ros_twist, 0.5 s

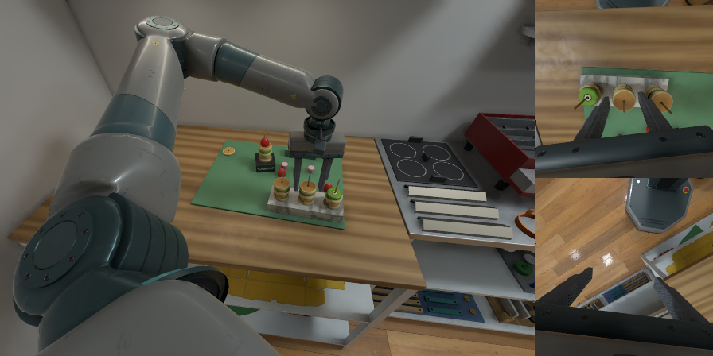R 463 -241 238, 0 0 -100, 0 100 0, 128. L 506 315 108, 0 0 -100, -73 69 0, 59. Base. Head 47 44. Camera 111 60 580, 49 53 -70, 73 -68 0

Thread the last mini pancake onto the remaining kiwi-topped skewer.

right_twist: {linear: {x: 0.000, y: 0.000, z: 0.000}, angular: {x: 0.00, y: 0.00, z: 0.00}}
right_gripper: {position: 0.128}
left_twist: {linear: {x: -0.002, y: 0.081, z: 0.128}, angular: {x: 0.00, y: 0.00, z: 0.00}}
left_gripper: {position: 0.059}
cmd_vel: {linear: {x: 0.000, y: 0.000}, angular: {z: 0.000}}
head: {pan: 0.00, tilt: 0.00}
